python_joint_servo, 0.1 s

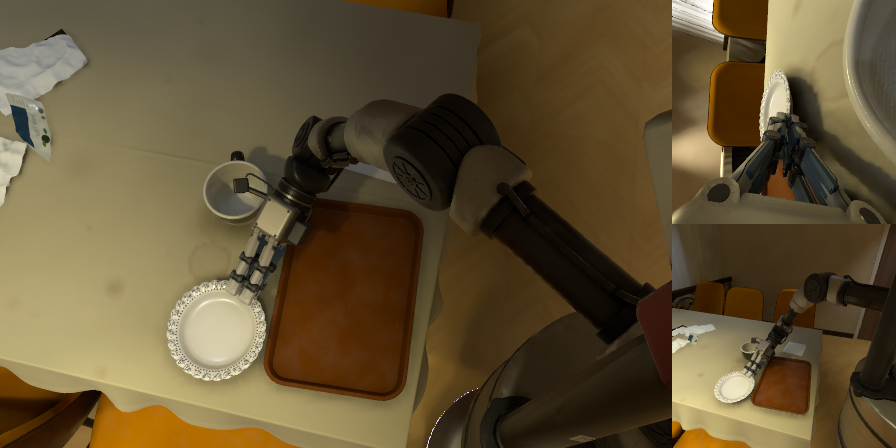R joints -56 83 64 63 74 124, 139 548 798, -82 32 -47, 44 -17 -88, 4. Torso joints 78. Camera -139 312 1813, 38 11 -92, 22 -97 -2
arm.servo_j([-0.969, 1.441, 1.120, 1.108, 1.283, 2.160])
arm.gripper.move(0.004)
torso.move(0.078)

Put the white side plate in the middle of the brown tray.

arm.servo_j([-0.964, 1.416, 1.140, 1.115, 1.304, 2.158])
arm.gripper.move(0.000)
